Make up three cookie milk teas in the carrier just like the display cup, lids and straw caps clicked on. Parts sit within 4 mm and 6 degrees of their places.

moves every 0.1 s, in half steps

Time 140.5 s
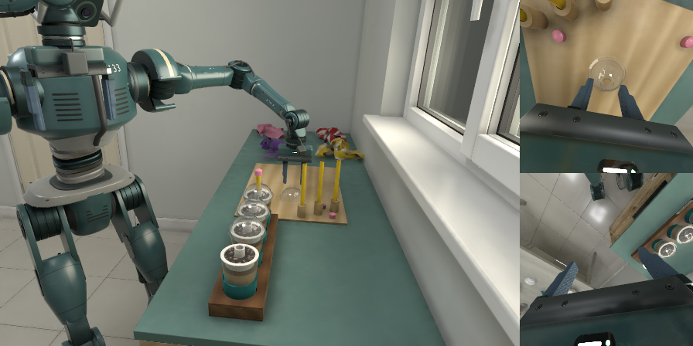C520 R418531409500600500570500571110e354491373 L531610529500600500401500513045e482526578

L500524500
L500516500
hold
hold
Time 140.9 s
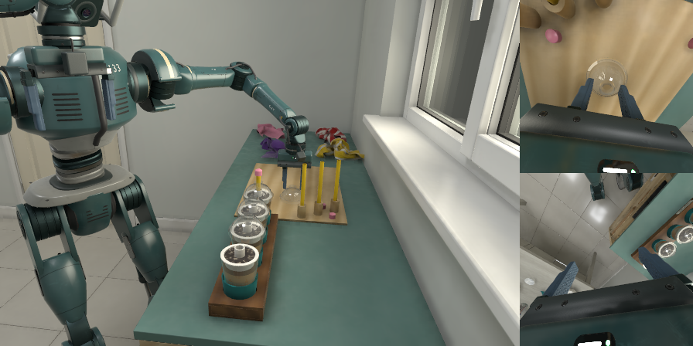C520 R418531409500600500570500571110e354491373 L531614529500600500401500513045e483527577

L500500500500500500460
L500500500500500500460
L500500500500500500460
L500500500500500500467
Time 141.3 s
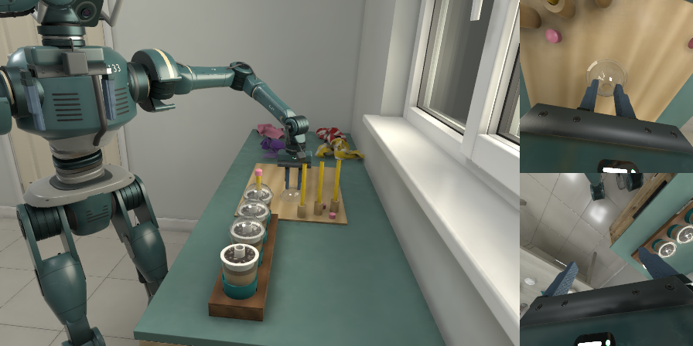C520 R418531409500600500570500571110e354491373 L531614529500600500401500513025e483527577

hold
hold
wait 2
L500486500
L498468497
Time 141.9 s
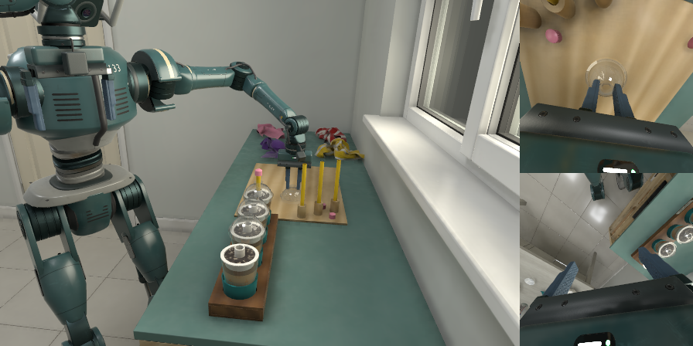C520 R418531409500600500570500571110e354491373 L531613529500600500401500513025e483526577

L494444487
L493426476
L490416464
L485410451
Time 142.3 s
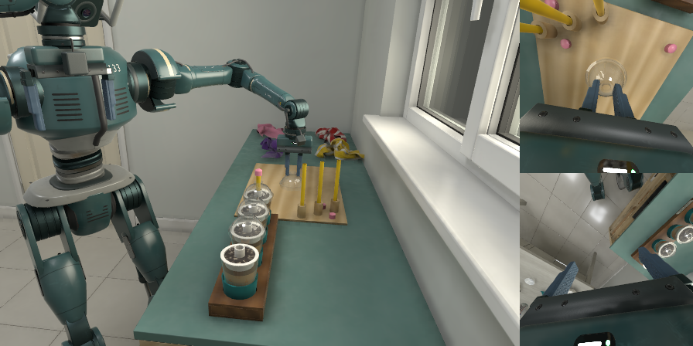C520 R418531409500600500570500571110e354491373 L530598524500600500401500513025e481524579

L483408445501502502500
L484408447
L485410448
L481414446
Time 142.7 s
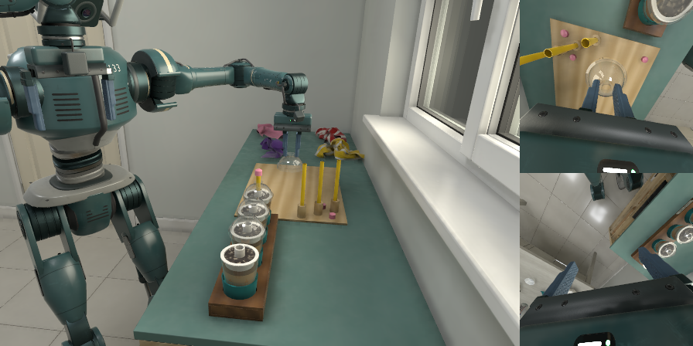C520 R418531409500600500570500571110e354491373 L526577512500600500401500514025e485525575

Re500500500 L478426432e534498459
L474442418
L472462407
L469484402
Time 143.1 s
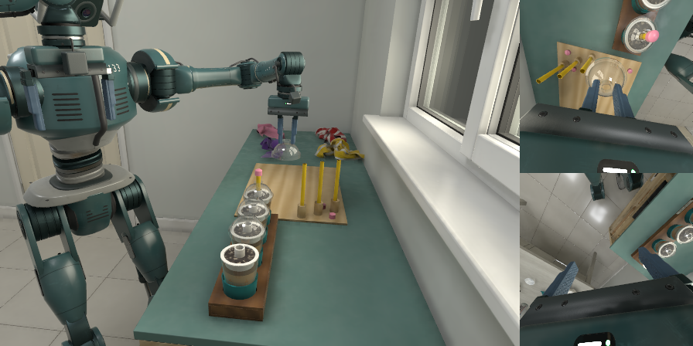C520 R418531409500600500570500571110e354491373 L520564495500600501401500514025e493525563

L467490399
L467494399
Re500500500 L469496397e530494414
L467500399e524492408
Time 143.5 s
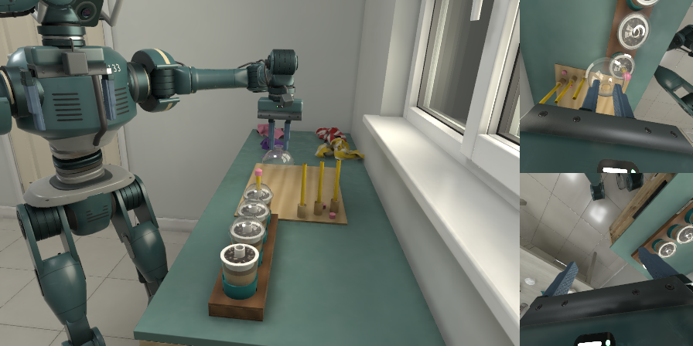C520 R418531409500600500570500571110e354491373 L513563472499600501401499514025e501524545

L467506399e518498410
L466512397
L466516397
L468518400
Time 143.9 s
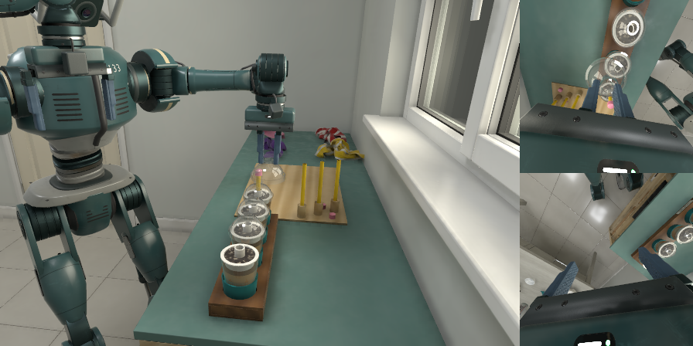C520 R418531409500600500570500571110e354491373 L505565450499600501401499514025e504524523

L468518400
L468518400
L467518399
L468518400
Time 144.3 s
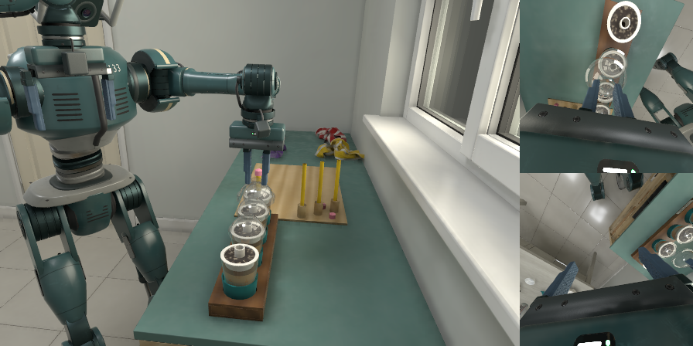C520 R418531409500600500570500571110e354491373 L498569427499600501401499514025e501525501

L468522405
L472526414
L479534431
L485538451
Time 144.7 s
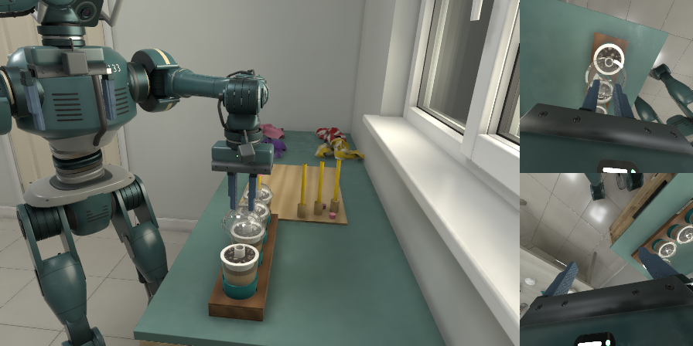C520 R418531409500600500570500571110e354491373 L492575408499600501401499514025e493527483

L492530472
L498520485
L499512494
hold
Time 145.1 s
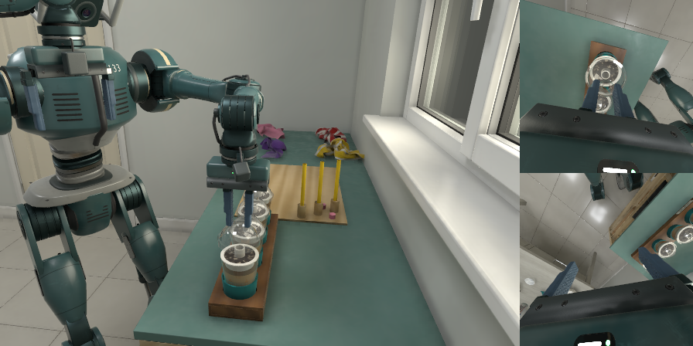C520 R418531409500600500570500571110e354491373 L490580404500600500401499514025e490529479

hold
hold
L502508499
L503518498
L502524499
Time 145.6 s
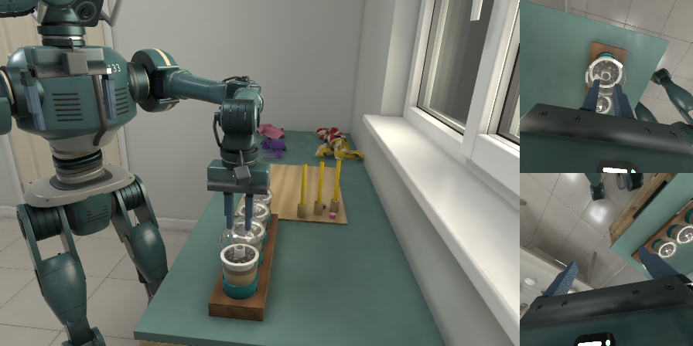C520 R418531409500600500570500571110e354491373 L491582404499600500401499514025e490530479

L502524499
L500522500
L500520500
L500516500
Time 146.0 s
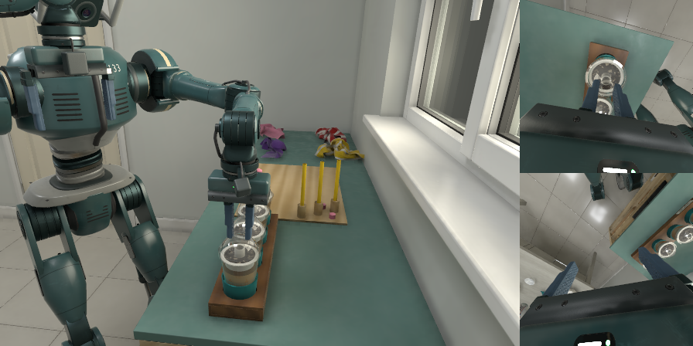C520 R418531409500600500570500571110e354491373 L491587404499600500401499514025e490533479

L500512500
L500508500
L500506500
hold
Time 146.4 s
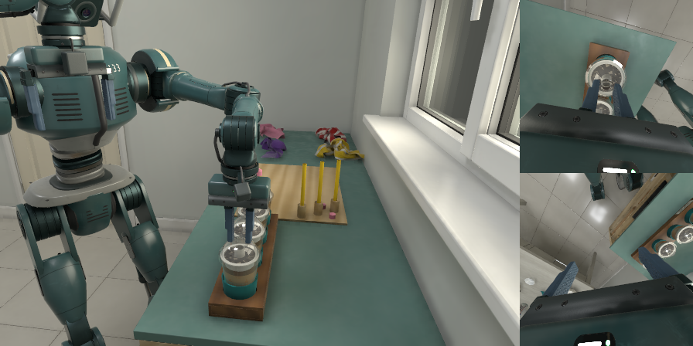C520 R418531409500600500570500571110e354491373 L491588404500600500401500514025e490533479

hold
L500514500
L500522500
L501530502
L499536503
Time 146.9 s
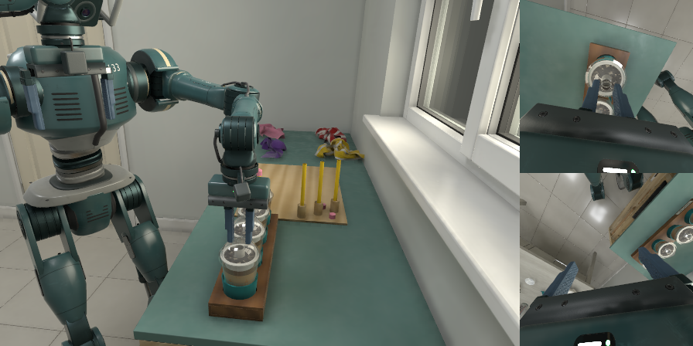C520 R418531409501600500570500571110e354490373 L491589404500600499401500514025e489534479

L499540503
L499542503
hold
hold
L499522503
